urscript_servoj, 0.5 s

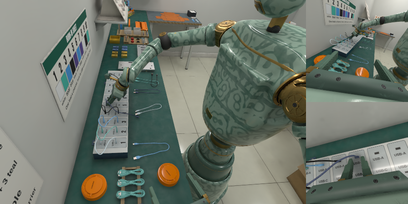R joints 73 35 -95 79 60 -59 82, 619 -226 76, 54 -1 -84, -5 -100 -2, 23. L joints 3 52 4 94 157 -92 123, 409 312 227, 22 -95 -21, -97 -23 -1, 110. Torso joints 383. Base. Camera 532 495 717, -17 -73 -66, -99 15 9
servoj([1.2752, 0.6173, -1.6542, 1.3701, 1.0499, -1.0345, 1.4269]) # right
rq_move(201) # right
servoj([0.0479, 0.9091, 0.0720, 1.6352, 2.7386, -1.6141, 2.1493]) # left
rq_move(0) # left
set_torso([0.383])
set_base([0.000, 0.000, 0.0000])

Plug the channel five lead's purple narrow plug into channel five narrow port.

servoj([1.4374, 0.7321, -1.6754, 1.7548, 1.3312, -1.4048, 1.5800]) # right
servoj([0.0476, 0.9111, 0.0738, 1.6382, 2.7395, -1.6128, 2.1513]) # left
set_torso([0.381])
set_base([0.000, 0.000, 0.0001])
